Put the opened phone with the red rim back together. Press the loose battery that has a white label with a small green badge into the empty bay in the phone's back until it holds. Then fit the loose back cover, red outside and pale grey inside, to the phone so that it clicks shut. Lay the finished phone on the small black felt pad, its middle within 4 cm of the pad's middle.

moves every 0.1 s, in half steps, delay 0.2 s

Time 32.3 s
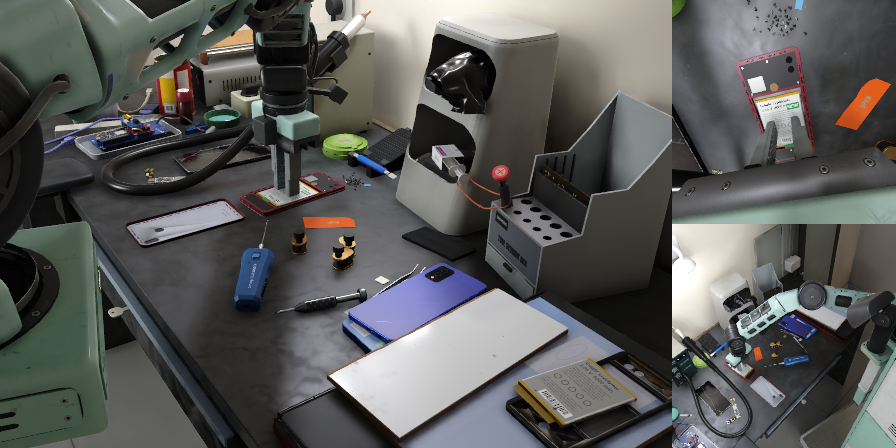C528 R482621500500600500560500420021e481525423

R500504500
R498510499
R498514499e504514499
R498520499
R498528499
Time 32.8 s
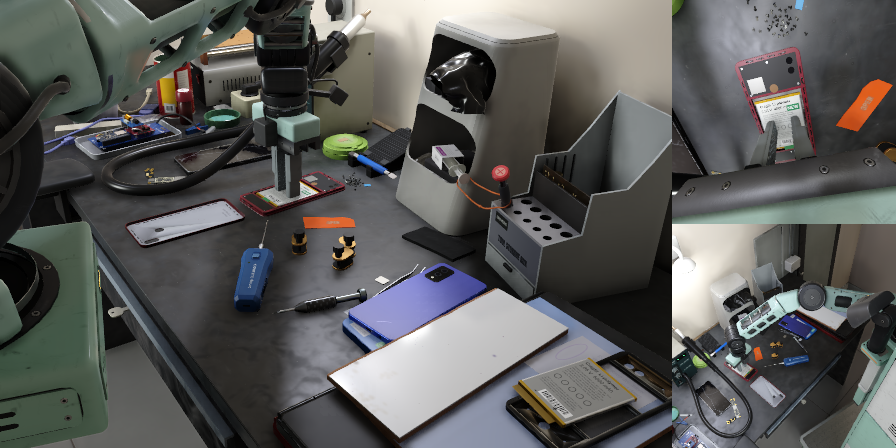C528 R482622500500600500560500420021e481526423

R498532499
R497534497
hold
hold
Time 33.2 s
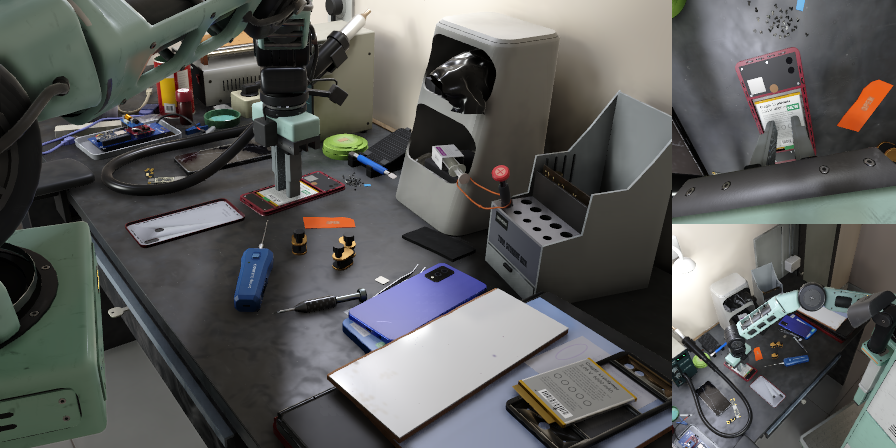C528 R482622500500600500560500420021e481527423

R497530495
R497526495
R497516495
R497504495
R492488492
R484470488498500501540
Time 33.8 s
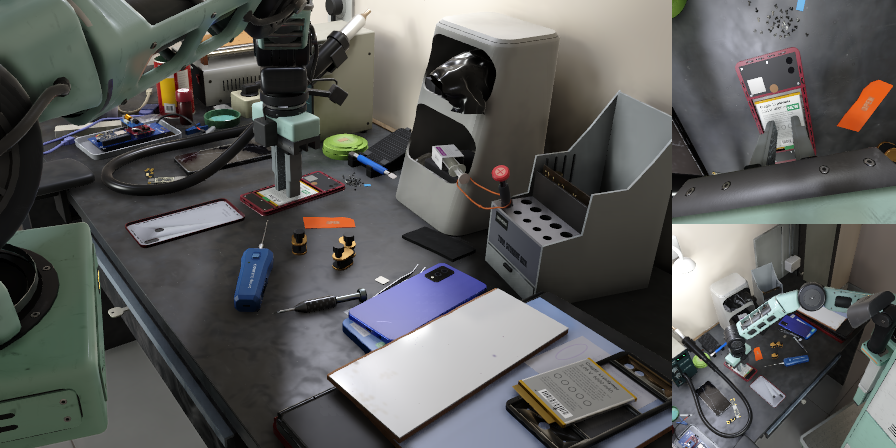C528 R482622500500600500560500420021e481526423

R471454483495500505540
R458456476491502513540
R449466470483504523540
R441478466478504533540
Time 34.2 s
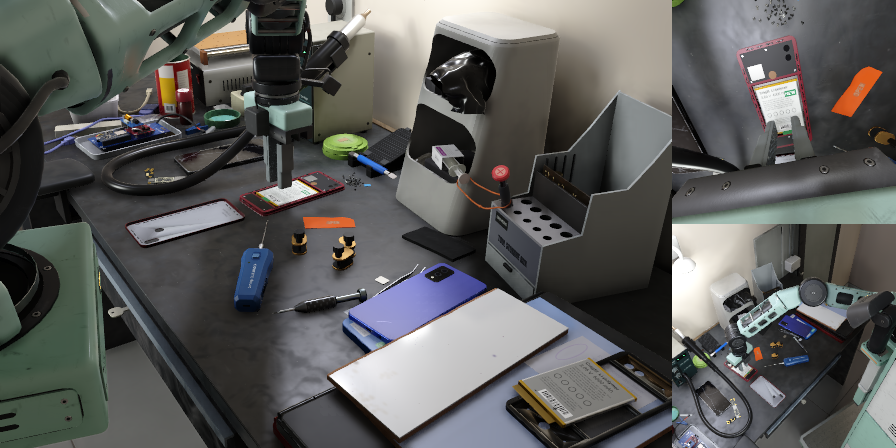C528 R477615497496600497560500420023e482520422

R441488464473506538533
R443492464472506541500
R446492467473506538500
R453492473476504533500
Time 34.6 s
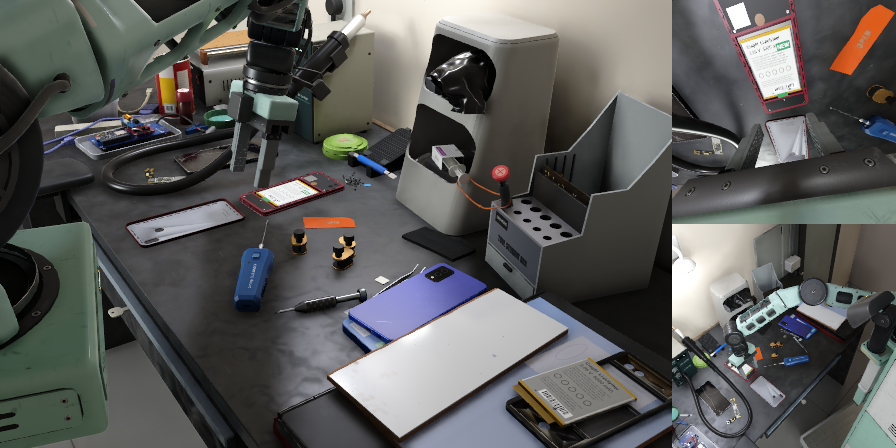C528 R465612490472594480557500418087e483525422

R463494479482504526500
R475496486488502518500
R488496493
R495498497499500502500
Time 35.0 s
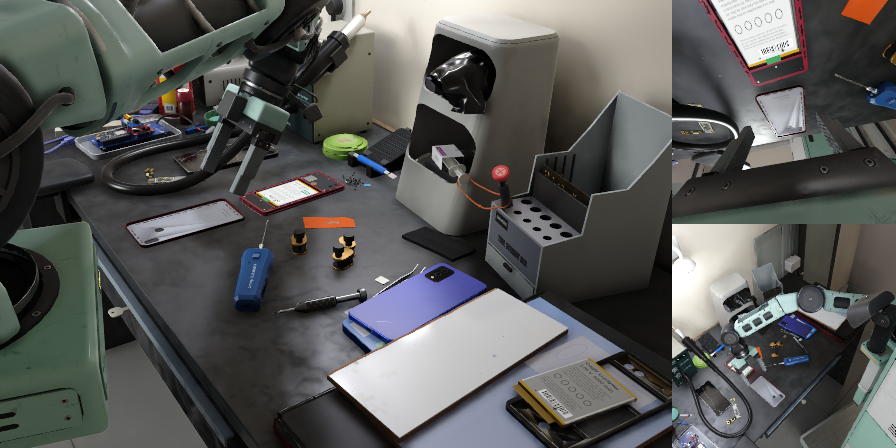C528 R458611486454584470555500416087e482533423

hold
hold
R498508499
R498518499
R499532498500502500500
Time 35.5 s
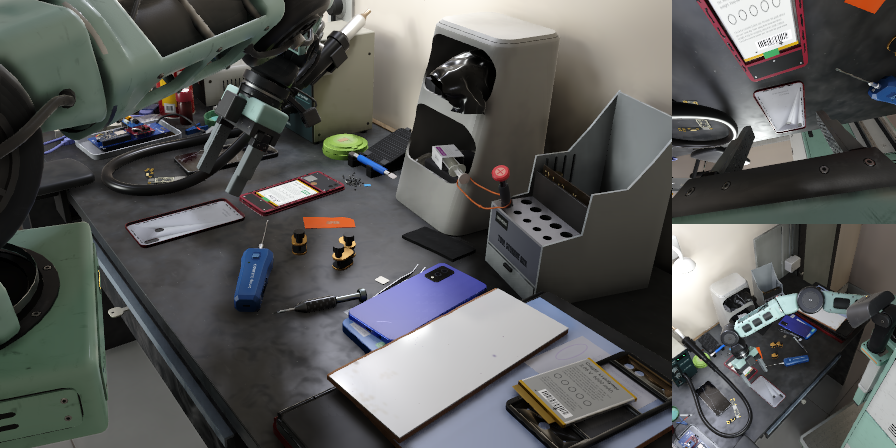C528 R458611486453583469555500416087e482533423

R502540499e498538501
R502542499
R500534500
R498524499
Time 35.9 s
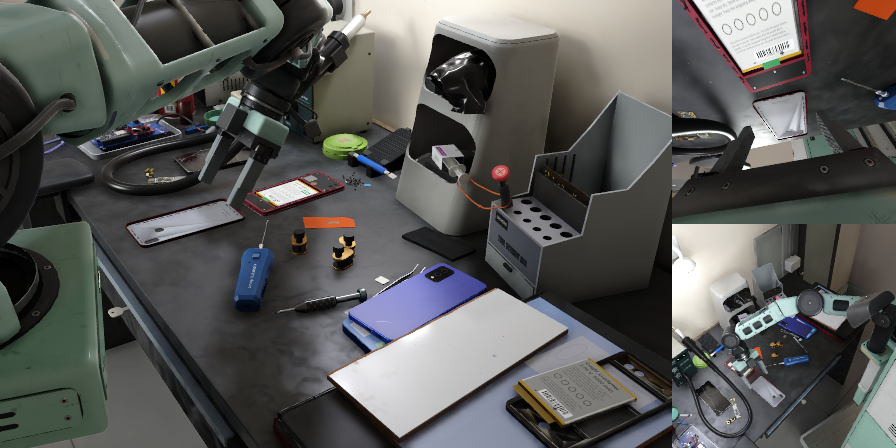C528 R458617486453583470554500416087e482540424

R498514499
hold
hold
hold
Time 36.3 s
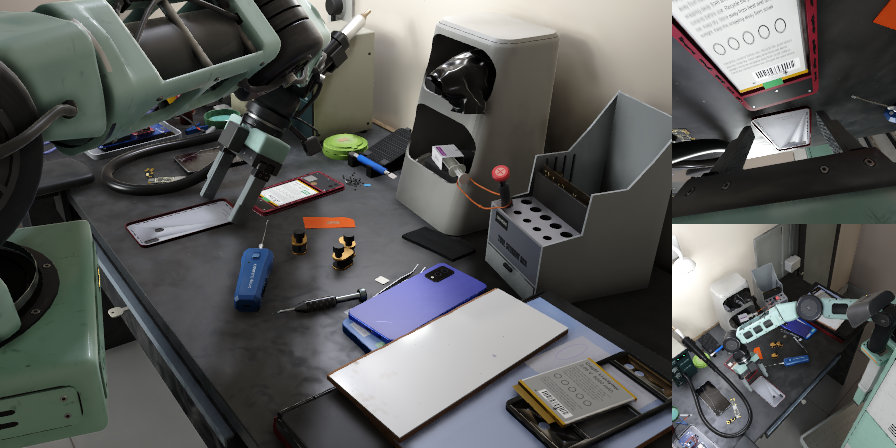C528 R458622486453583470554500416087e480542424

R499498498500500500497
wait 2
R498498501
hold
R498500499500500500497
hold
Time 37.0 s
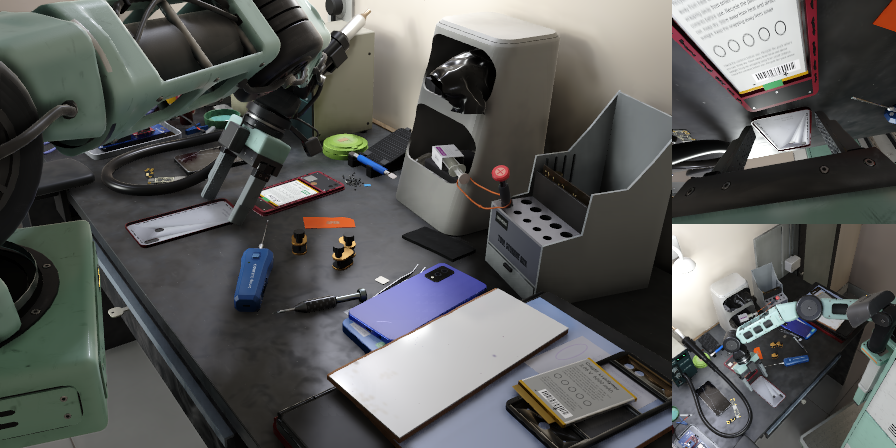C528 R458622486453583470554500416084e480543424

R499498498500500500497
hold
R498498501500500500497
hold
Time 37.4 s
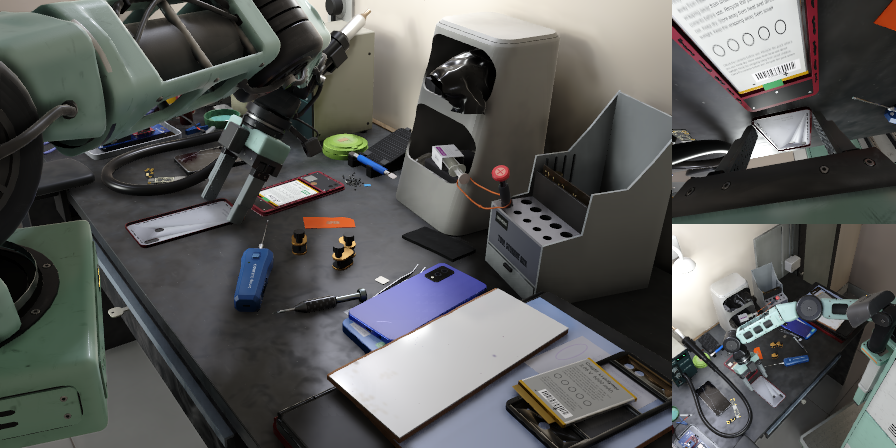C528 R458622485453583470554500416078e481542424

hold
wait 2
R499490498
R499478498
R499458498503500495500
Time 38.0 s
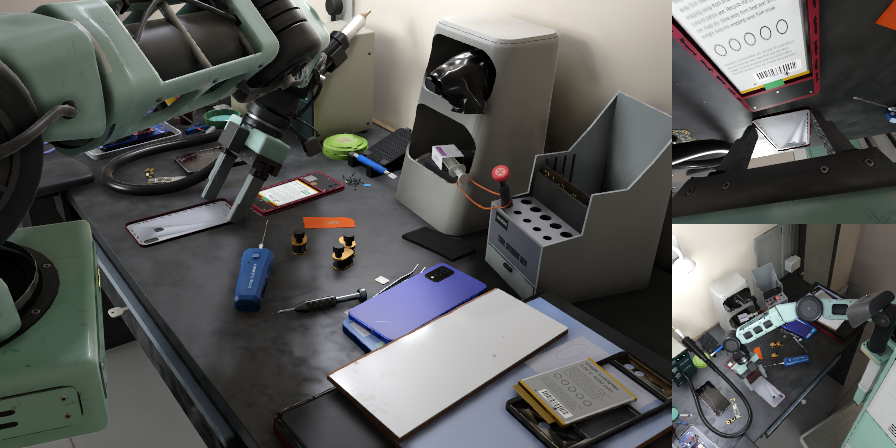C528 R458622486453583470554500416077e480542424

R498440499507500488500
R496426499515498477500
R495424497522498467500
R493428496528496457500
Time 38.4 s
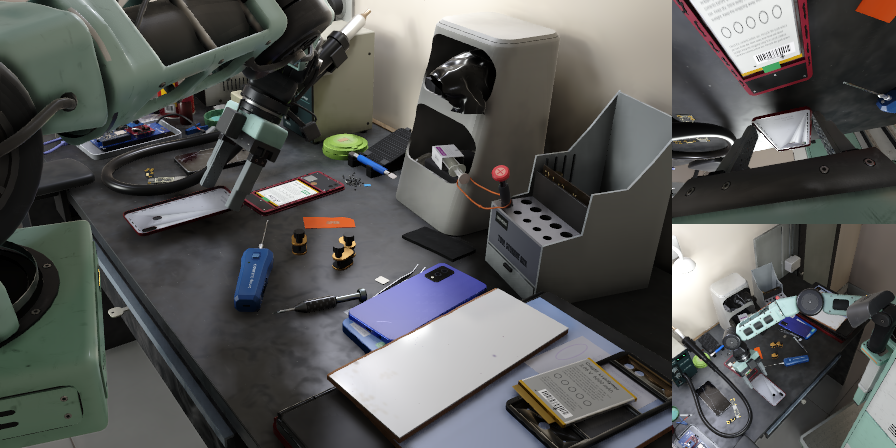C528 R458613486457586472554500416077e485528422

R493432496531496452500e479358468
R491436496533496452500e457368470
R493440496534496449500e438376471
R491444496536496449500
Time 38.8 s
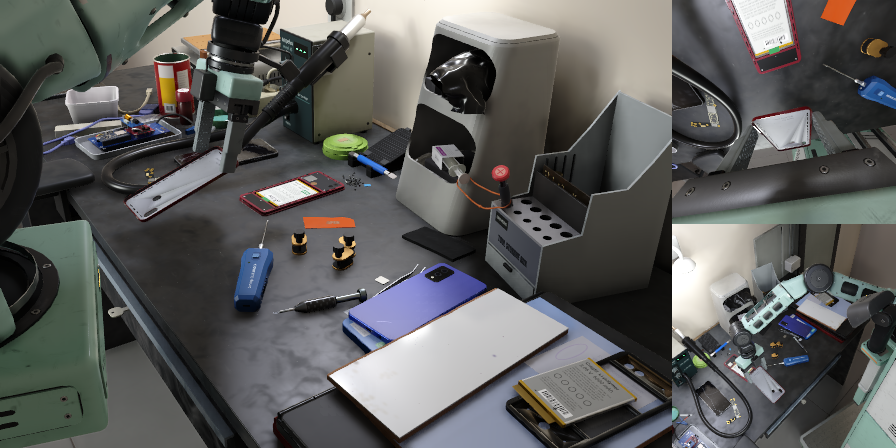C528 R457599485485598490556500417077e481500416

R491448498536496449500
R491456498535498451500
R491462498534498449500
R491472496534496449500e383458490
